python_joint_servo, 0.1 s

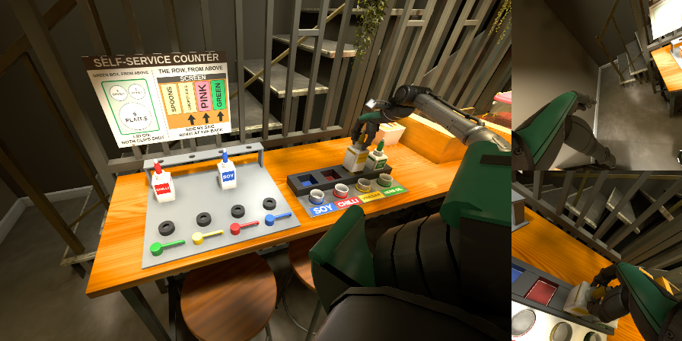R joints 120 109 -110 66 85 -57 -10, 280 -789 153, 1 1 -100, 84 -54 0, 24, tips 15 27 124, 24 66 125, 6 66 125, -10 43 56, -22 42 51. L joints 22 117 25 100 117 -93 19, 325 374 537, 0 0 -100, -100 0 0, 96, tips 15 12 123, 21 -106 124, 4 -106 125, -13 -107 122, -28 -104 102. Torso joints 400. Base. Head -45 36. Camera 66 -63 525, 57 -57 -59, -71 -71 1
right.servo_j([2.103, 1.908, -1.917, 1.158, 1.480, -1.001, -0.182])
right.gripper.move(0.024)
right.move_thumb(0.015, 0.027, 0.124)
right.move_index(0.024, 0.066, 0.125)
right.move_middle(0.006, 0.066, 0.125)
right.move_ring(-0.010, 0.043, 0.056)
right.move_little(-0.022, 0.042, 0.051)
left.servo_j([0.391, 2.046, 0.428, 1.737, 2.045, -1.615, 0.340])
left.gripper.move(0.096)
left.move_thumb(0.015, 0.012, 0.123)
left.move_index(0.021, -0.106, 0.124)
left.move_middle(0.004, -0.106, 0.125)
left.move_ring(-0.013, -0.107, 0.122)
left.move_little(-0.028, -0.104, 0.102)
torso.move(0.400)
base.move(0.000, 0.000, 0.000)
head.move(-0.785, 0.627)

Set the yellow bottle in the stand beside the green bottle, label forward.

right.servo_j([2.093, 1.908, -1.910, 1.150, 1.488, -0.998, -0.191])
right.gripper.move(0.009)
right.move_thumb(0.017, 0.048, 0.118)
right.move_index(0.023, 0.057, 0.122)
right.move_middle(0.006, 0.055, 0.121)
right.move_little(-0.022, 0.042, 0.050)
left.servo_j([0.390, 2.048, 0.429, 1.734, 2.046, -1.615, 0.338])
